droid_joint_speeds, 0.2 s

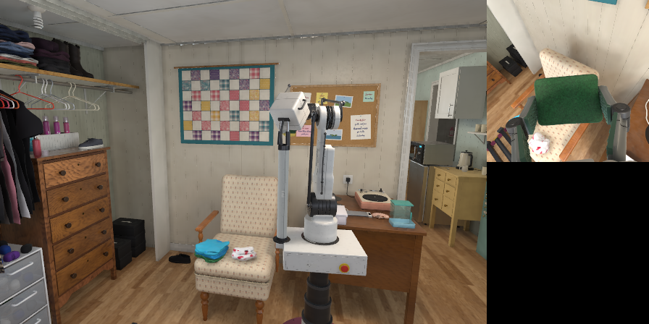R joints -4 -5 85 38 47 -49, 662 160 1410, 65 50 -58, 61 -79 0, 85. Torso joints 295. Base. Camera -1408 217 1528, 98 13 -17, 13 -99 0

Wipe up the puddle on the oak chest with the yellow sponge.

[0.00, 0.00, 0.00, 0.00, 0.00, 0.00, 0.33, 0.000, 0.020, 0.192, 0.19]
